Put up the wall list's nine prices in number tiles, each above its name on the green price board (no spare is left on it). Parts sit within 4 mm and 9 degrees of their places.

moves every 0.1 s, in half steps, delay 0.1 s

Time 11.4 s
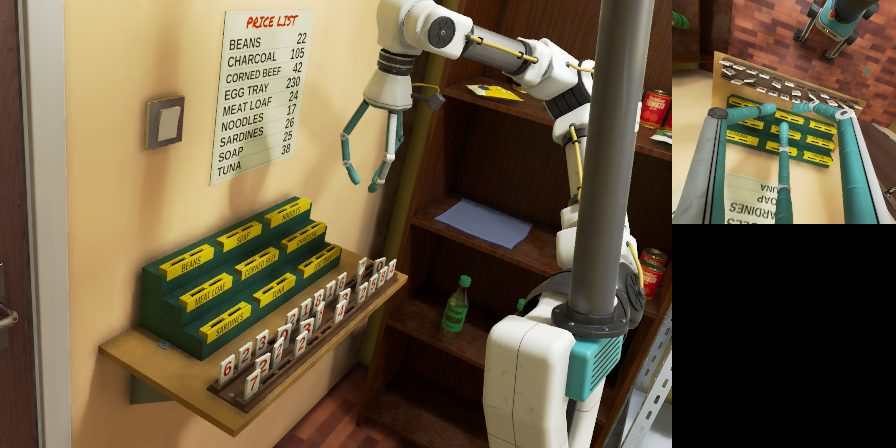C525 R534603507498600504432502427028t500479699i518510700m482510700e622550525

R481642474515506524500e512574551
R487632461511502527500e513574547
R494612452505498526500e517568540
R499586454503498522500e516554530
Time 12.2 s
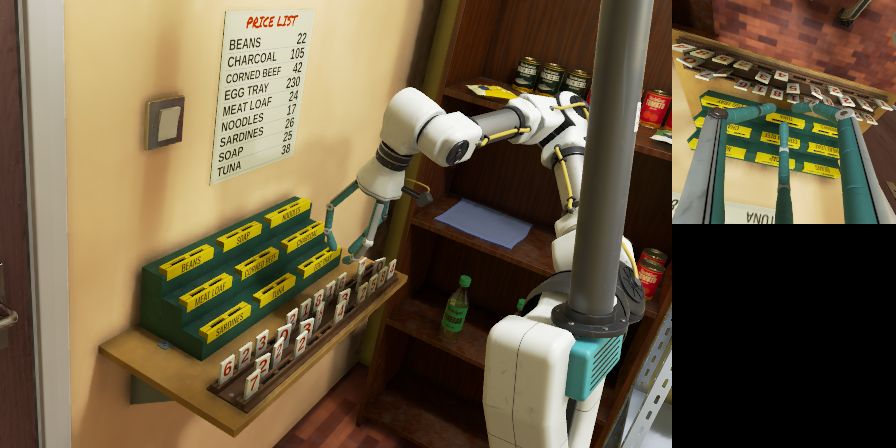C525 R529635500478597514429494429028t500479699i518510700m482510700e625567536

hold
hold
R500498496500498498500
R494506487502490498500
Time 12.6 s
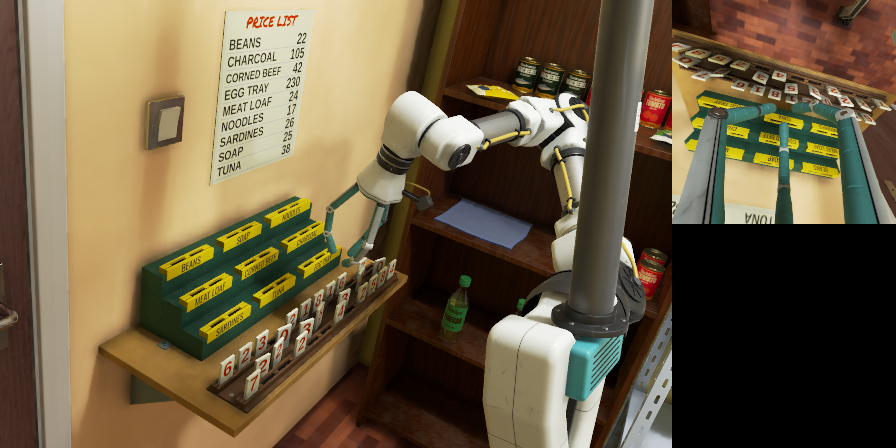C525 R529636500477597513430493429028t500479699i518510700m482510700e625567536

R489516475502482496500
R479530460505470493500
R472540449505460493500
R469548439507454491500
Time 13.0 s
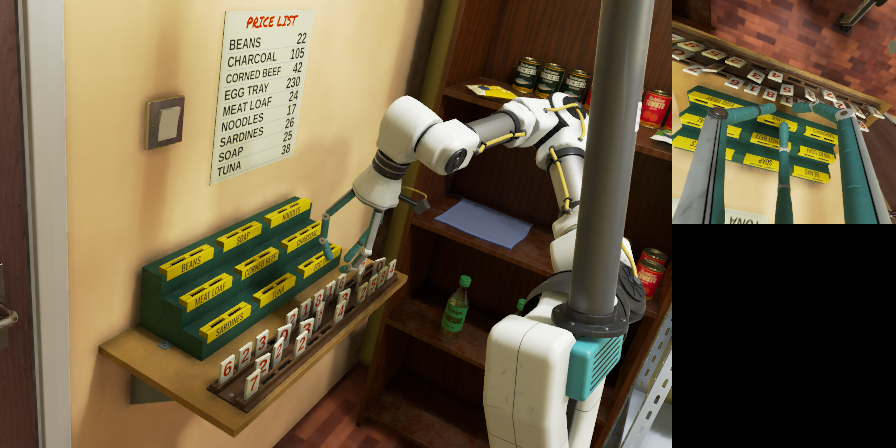C525 R527640495479597512439497421028t500479699i518510700m482510700e619568536

R466550435507450491500e433508498
R466550433507450491500
R466550435507450491500
R466552435507450491500
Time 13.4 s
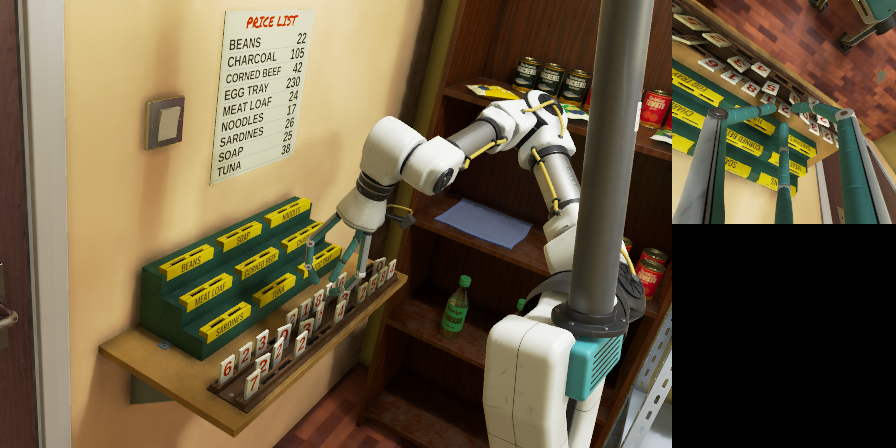C525 R523646487480597511458502409028t500479699i518510700m482510700e611568535

R466552435507450491500
R467554437507450491500
R469552439507452491500
R476548452505460493500e440516485
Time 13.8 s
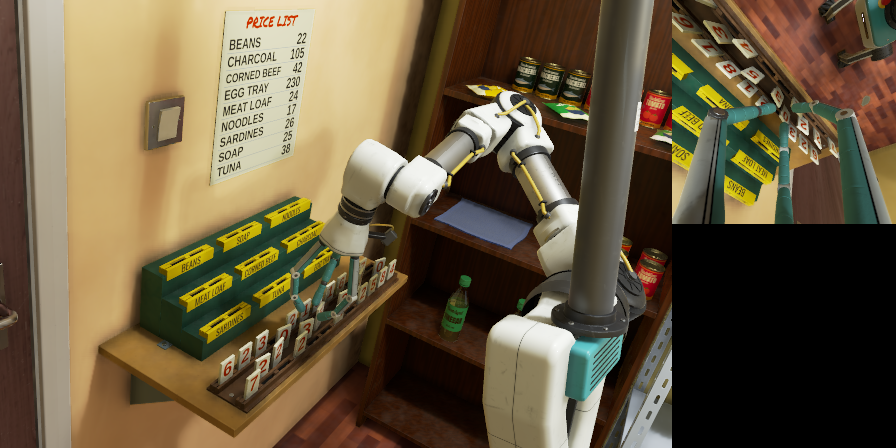C525 R518655478483598510483507402028t500479699i518510700m482510700e598570533

R484538468504472496500e459518493
R492524481e482512498
hold
hold
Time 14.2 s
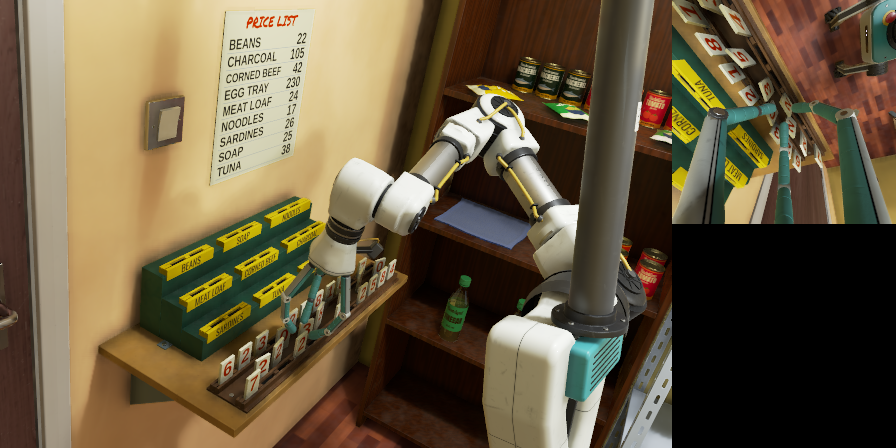C525 R515661473484598509498509400028t500479699i518510700m482510700e590573531

R502500496
hold
hold
hold
R500498498
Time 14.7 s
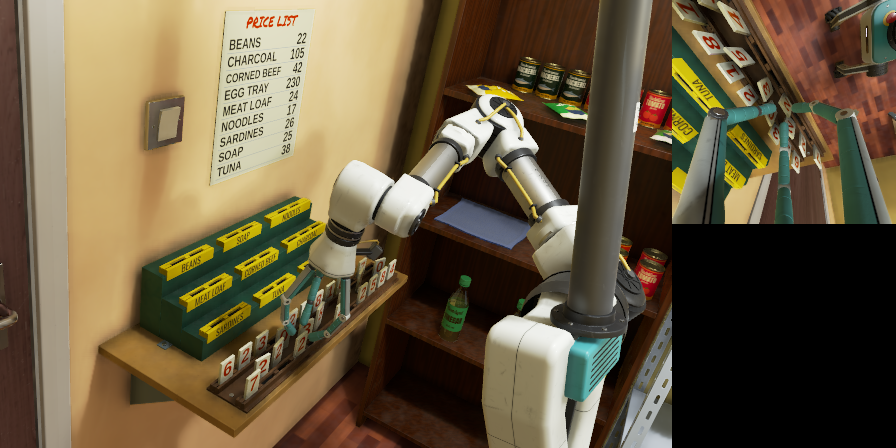C525 R515661473484598509499509400028t500479699i518510700m482510700e590573531

hold
R500498500
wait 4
R498512500t500504500i496497500m504497500
R496524504
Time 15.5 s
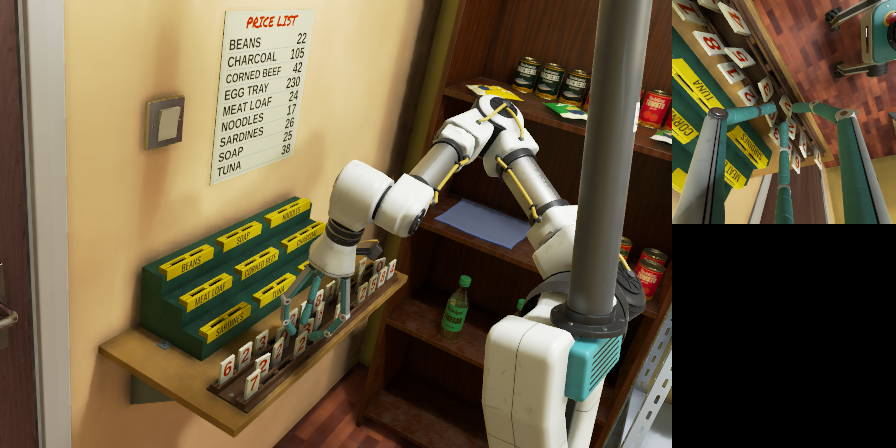C525 R515661473484598509499509400028t500480699i517510700m483510700e590573531

R496530504t500504500i495497500m505497500
R496526502t500504500i495498500m505498500
R498516500t500504500i495498500m505498500
R500510498t500504500i495497500m505497500
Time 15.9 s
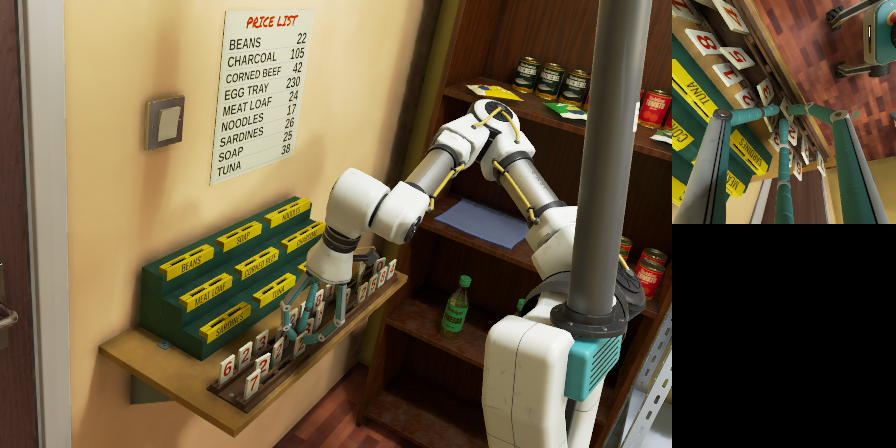C525 R515666474484598509499509400012t500486699i510506700m490506700e589576532

Rt500504500i495497500m505497500
Rt500504500i500500499m505497500
R500494498t500505500i501500499m506497499
R500484498t500505500m506497499
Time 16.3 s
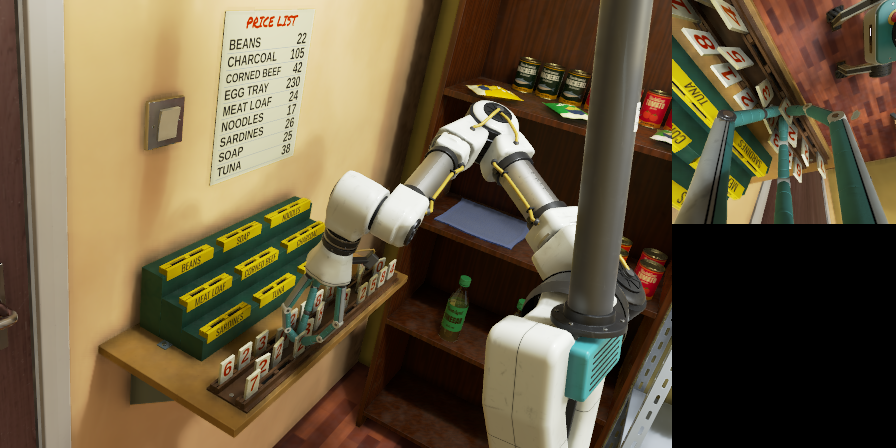C525 R515666474484598509499509400007t500490700i510506700m492504700e589576532

R498460498t500505500
R492436499t500502500i499500500m502499499
R472412503t500506497i493496497m508496496e506460483
R449400508502502502500t500510495i486493494m515492493e493456475
